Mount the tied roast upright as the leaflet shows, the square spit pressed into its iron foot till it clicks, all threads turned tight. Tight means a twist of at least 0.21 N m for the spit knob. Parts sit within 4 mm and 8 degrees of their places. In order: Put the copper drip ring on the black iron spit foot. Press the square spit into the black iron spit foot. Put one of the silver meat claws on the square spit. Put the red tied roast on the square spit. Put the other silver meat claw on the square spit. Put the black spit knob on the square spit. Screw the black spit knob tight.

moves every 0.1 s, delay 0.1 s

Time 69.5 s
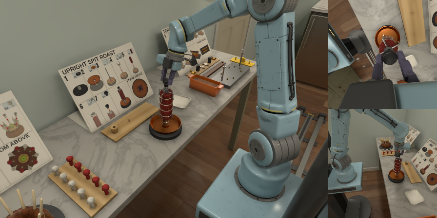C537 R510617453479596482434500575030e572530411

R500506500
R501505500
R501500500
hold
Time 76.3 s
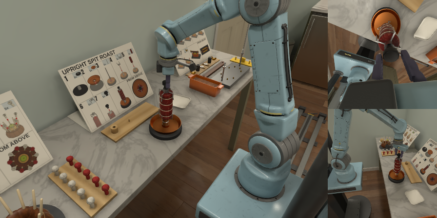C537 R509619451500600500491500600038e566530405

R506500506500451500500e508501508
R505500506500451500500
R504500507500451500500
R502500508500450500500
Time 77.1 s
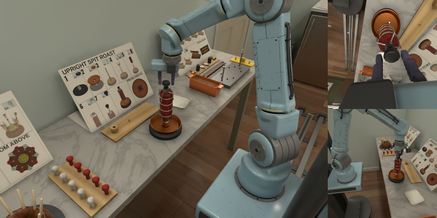C537 R512619457500600500400500497038e570531412

R497500498500476500500
R498500498500488500500
hold
hold
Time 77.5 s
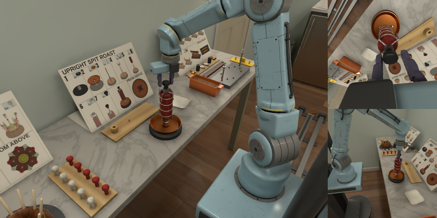C537 R511619457500600500409500458038e571532414

hold
R500500500500501500488
hold
hold
hold
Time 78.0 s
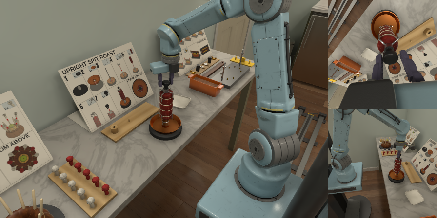C537 R511619457500600500409500459032e571532414

hold
hold
R501500499500506500494
R502500497500526500500
R502500495500544500500
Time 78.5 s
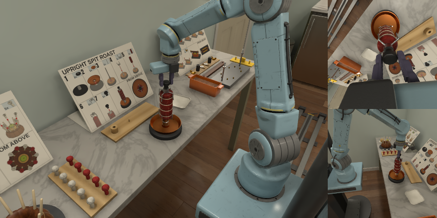C537 R511619457500600500408500462030e571531414

R501500494500551500500
R500500494500551500500
R499500494500551500500
R498500495500551499500
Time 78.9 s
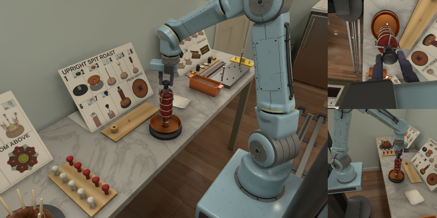C537 R511619455500600500405500530030e569530410

R497500495500551499500
R496500496500552499500
R496500497499551500500
R495500499499551500500
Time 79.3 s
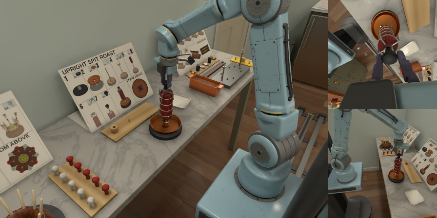C537 R509619452500600500452500588030e567530407

R495500499499551499500
R495500501499552499500
R495500502499553499500
R496500503499553499500
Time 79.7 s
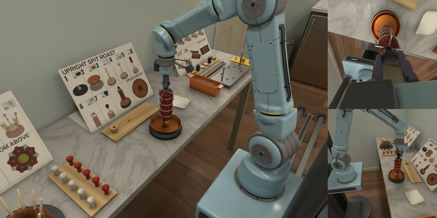C537 R506619452499600500525500597030e564531406

R496500504499554499500
R497500505499553499500
R499500505499554500500
R500500506500554500500
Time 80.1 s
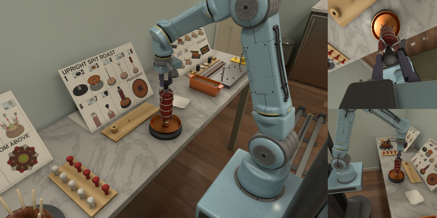C537 R504619454500600500586500550030e560531406

R501500506499554499500
R502500506499556499500
R503500506499556500500
R505500505499555500500
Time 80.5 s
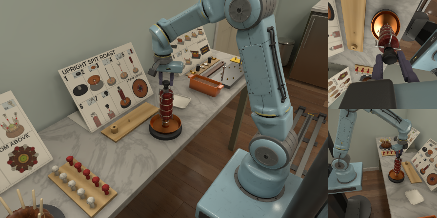C537 R504619457500600500596500472030e557532405

R506501504499556499500
R506501503499556499500
R507501502499556499500
R507501501499556499500
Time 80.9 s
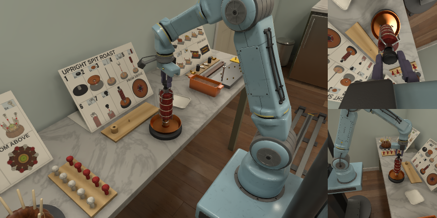C537 R506619459499600500544501410030e554532403

R507501499499555499500
R507501498499553500500
R505501498499538500500
R502501499499516500500
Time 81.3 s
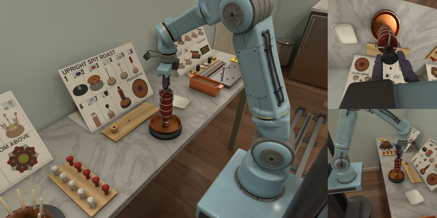C537 R509619459500600500464500407030e553532400

hold
R500500500500500500500
hold
hold
R500500500500500500510
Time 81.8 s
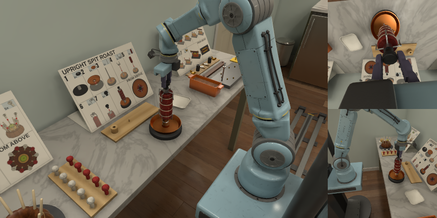C537 R510619459500600500451500413030e552532399

R500500500500500500507
hold
hold
hold
R500500501500496500500
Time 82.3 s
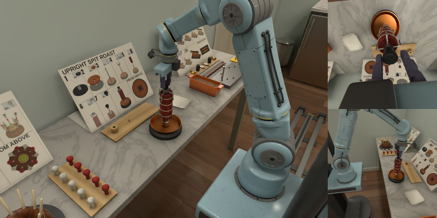C537 R510619459500600500451500413037e552532399

R500500503500489500500
R497500503500475500500
R494500503500458500500
R492500501500448501500
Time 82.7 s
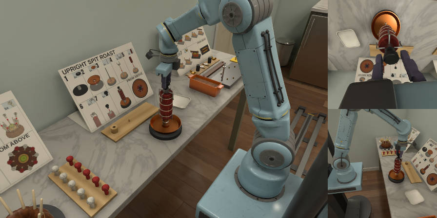C537 R509619460500600500468500405037e553533400

R492501499500446501500
R492500497500446500500
R492500496500445500500e506500508
R493500495500444500500
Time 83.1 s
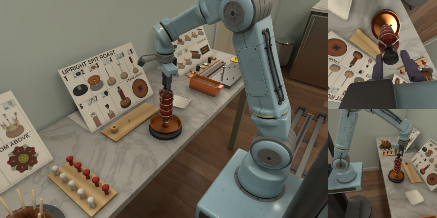C537 R506619460500600500546500411037e554533403

R495500493500444501500
R496500491500444501500
R499500491501444500500
R500499492501446500500
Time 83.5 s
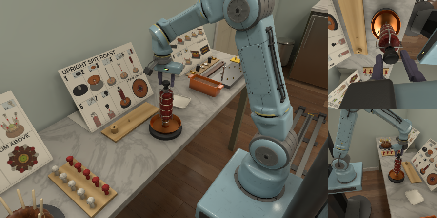C537 R503619457500600500597500476037e557533406

R502499492500446500500
R504500492500446500500
R505500493500447500500
R505500494500448500500
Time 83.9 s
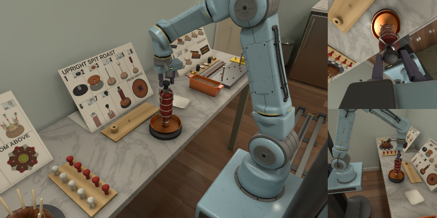C537 R504619453500600500584500554037e560531406

R507500496500448501500
R508500497500448501500
R508500498500448500500
R507500500500449500500
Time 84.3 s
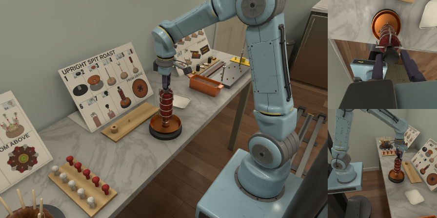C537 R507619451500600500521500598037e564530406

R508500502500450500500
R508500503500451501500
R506500504500451501500
R506500506500451500500
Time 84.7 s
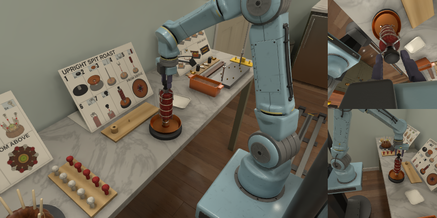C537 R510619452500600500448500585037e567530407

R505500507500451500500
R503500507500450501500
R502500507500450501500
R501500508500449500500
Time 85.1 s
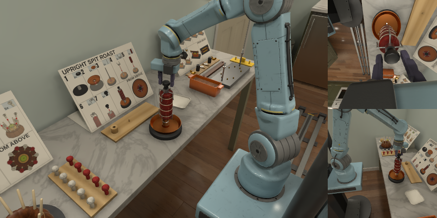C537 R512619454500600500404500527037e569530410

R499500507500456500500
R496500504500468500500
R496500502500482500500
R498500501500493500500
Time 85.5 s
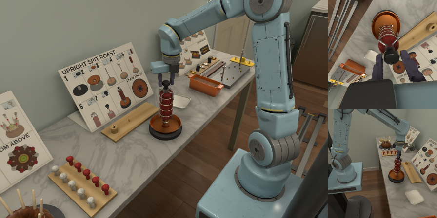C537 R512619457500600500407500464037e570531413

R500500500
hold
R500500500500500500488
hold
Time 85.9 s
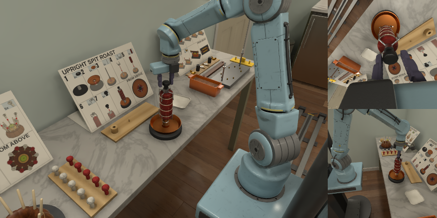C537 R511619457500600500409500458037e570532414

hold
hold
hold
R501500498500514500494
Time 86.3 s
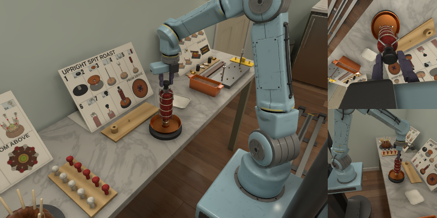C537 R511619457500600500409500458030e570532414

R501500496500535500500
R501500494500548500500
R500500494500551500500
R499500494500550500500
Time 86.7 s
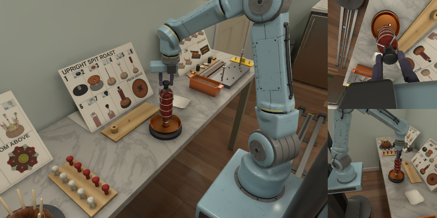C537 R511619456500600500400500501030e569531411

R498500495500550500500
R497500495500550499500
R496500496500550499500
R496500497500551499500
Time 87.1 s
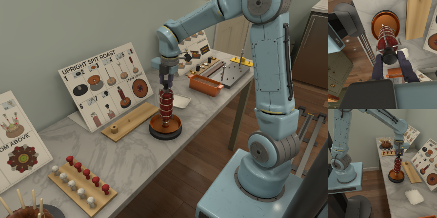C537 R510619453500600500428500569030e567530408

R495500498500551499500
R495501499500550499500
R495501500499550499500
R495501501499551500500
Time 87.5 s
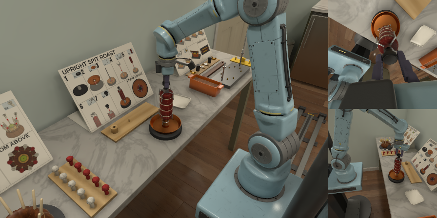C537 R507619452500600501495499600030e564530406

R495501502499552499500
R496501503499553499500
R497501504499553499500
R498501505499554500500
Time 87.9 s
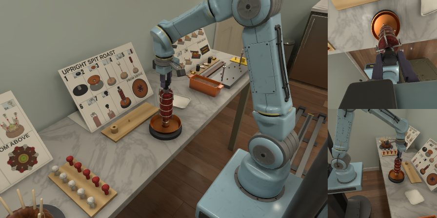C537 R505619453500600500567500574030e561531405

R499501506499555500500
R500501506499555499500
R501501506499555499500
R503501506499556500500e496501500
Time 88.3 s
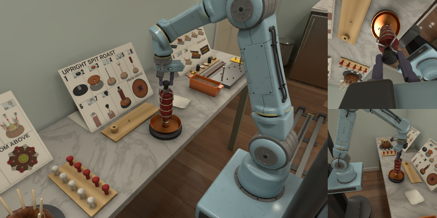C537 R504619456500600500600500503030e557532405

R504501505499555499500e496501500
R505501505499555499500
R506501504499556499500
R506501502499555499500
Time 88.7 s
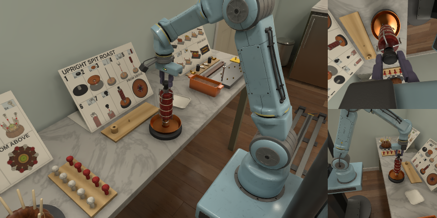C537 R505619459499600500569501428030e555532404

R507501501499554499500
R507501500499554499500
R507501499499555500500
R506501498499548500500
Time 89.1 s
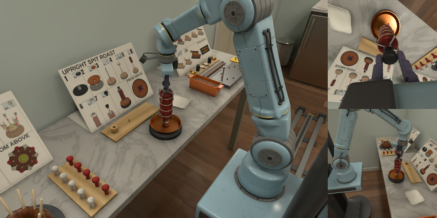C537 R508619460500600500493500400030e553532401

R503501498499528500500
hold
R500501500
hold
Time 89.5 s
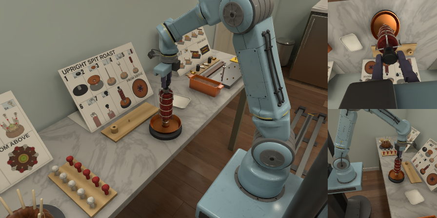C537 R510619459500600500450500413030e553532399

R500501500500500500510
R500501500500500500507
hold
hold
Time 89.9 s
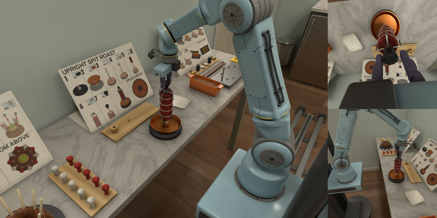C537 R510619459500600500450500413037e553532399

R499500500500497500500
R499500502500492500500
R499500503500483500500
R496500503500467500500
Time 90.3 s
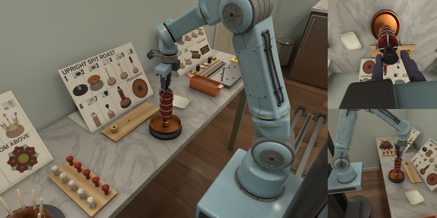C537 R509619460500600500458500409037e553532400

R493500502500452501500
R491500500500446501500
R492500499500446500500
R492500497500446500500
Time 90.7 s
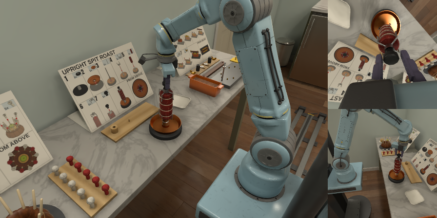C537 R507619460500600500527500404037e553533403

R493500495500445500500
R494499493500443501500
R495499492500443501500
R497500492501444500500
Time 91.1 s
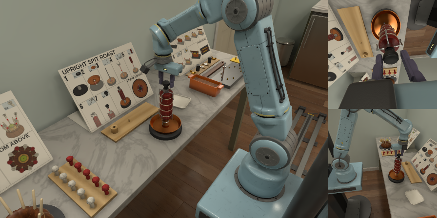C537 R504619458500600500590500455037e555533405

R499500491501445500500
R501500491500446500500
R503500492500446500500
R504500493500447500500
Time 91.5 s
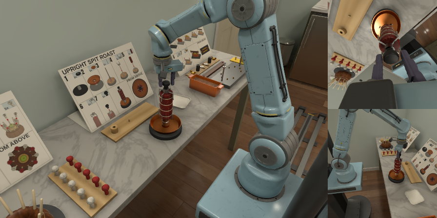C537 R504619454500600500593500536037e558532406

R506500494500447501500
R507500495500448501500
R507500496500448500500
R507500497500448500500
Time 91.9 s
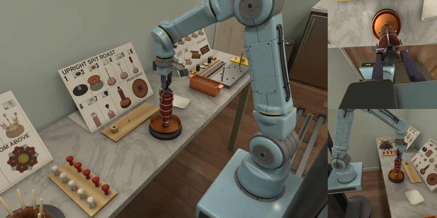C537 R506619452500600500540500592037e562531406

R508500500500449500500
R508500501500450501500
R508500502500450501500
R507500504501451500500
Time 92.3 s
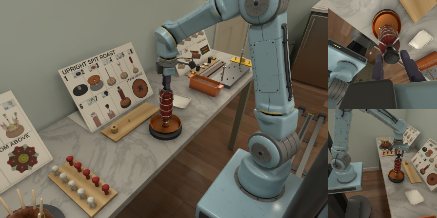C537 R509619451500600500465500594037e566530407

R506500505501451500500
R505500506500450500500
R504500507500451500500e508501510
R503500508500450501500
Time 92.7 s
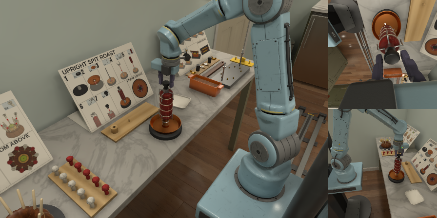C537 R512619454500600500410500544037e568530408

R501500508499450501500
R499500507500452500500
R497500505500462500500
R497500503500474500500
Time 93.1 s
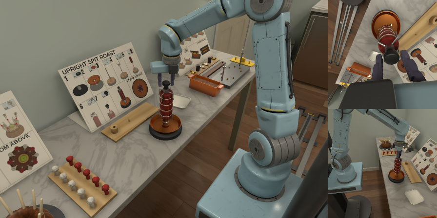C537 R512619457500600500403500474037e571531413

R498500502500487500500
hold
R500500500
hold
R500500500500500500488
